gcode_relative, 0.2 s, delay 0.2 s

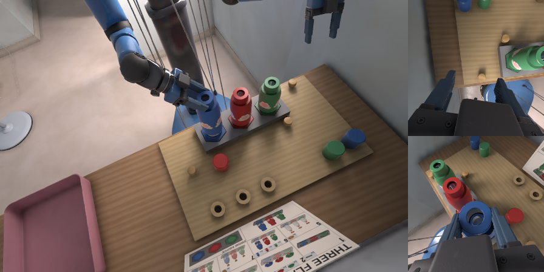R 423 -60 270, 34 64 -69, 89 -46 0, 52. L 390 388 269, 41 -12 -91, -29 -96 0, 70. Base. Camera 824 -145 829, -45 5 -89, 40 90 -15

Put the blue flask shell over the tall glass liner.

T1 G91 G1 X0.2 Y0.1 Z-12.0 A0.0 B0.0 C0.0 S47.2
